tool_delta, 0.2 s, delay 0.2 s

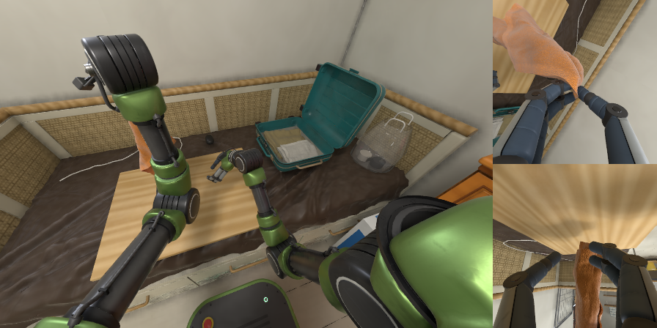R -149 547 475, -70 71 5, 1 7 -100, 41, tips 0 -30 145, 12 29 146, -12 28 146. L -312 182 458, -37 69 63, -58 -69 42, 0, tips 0 9 146, 12 -7 147, -12 -5 147. Base. Head -18 46. Camera 722, 0 72 69, 100 0 0

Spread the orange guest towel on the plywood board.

R441487453492489493499t500500500i500500500m500500500 L500500500500500500500t500468480i500525486m500523487 B500500500
